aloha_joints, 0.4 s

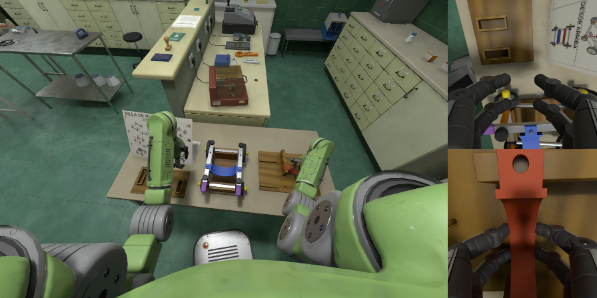R joints 41 4 28 64 140 118 113, 411 -489 16, 0 0 -100, 97 -24 0, 26, tips 19 -21 146, 18 22 146, -18 21 146, -18 -21 146. L joints -7 -15 69 63 109 160 -83, 480 145 188, 0 0 -100, 94 -34 0, 29, tips 19 22 147, 18 -23 147, -18 -22 146, -18 23 147. Torso joints 805. Base. Head -8 56. Camera 103 -11 812, 55 -8 -83, -14 -99 0
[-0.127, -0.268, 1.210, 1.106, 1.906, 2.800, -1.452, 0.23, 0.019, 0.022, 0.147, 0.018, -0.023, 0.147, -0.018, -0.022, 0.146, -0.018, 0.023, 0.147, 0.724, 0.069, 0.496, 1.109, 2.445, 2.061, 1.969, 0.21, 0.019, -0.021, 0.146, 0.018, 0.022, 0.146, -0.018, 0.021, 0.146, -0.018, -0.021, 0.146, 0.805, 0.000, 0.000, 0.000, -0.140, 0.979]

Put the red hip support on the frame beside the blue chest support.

[-0.127, -0.267, 1.210, 1.106, 1.907, 2.799, -1.452, 0.23, 0.019, 0.022, 0.147, 0.018, -0.023, 0.146, -0.018, -0.022, 0.146, -0.018, 0.023, 0.147, 0.690, 0.048, 0.599, 1.137, 2.342, 2.234, 1.899, 0.09, 0.019, -0.005, 0.140, 0.018, -0.003, 0.136, -0.018, -0.002, 0.137, -0.018, 0.003, 0.136, 0.805, 0.000, 0.000, 0.000, -0.138, 0.979]
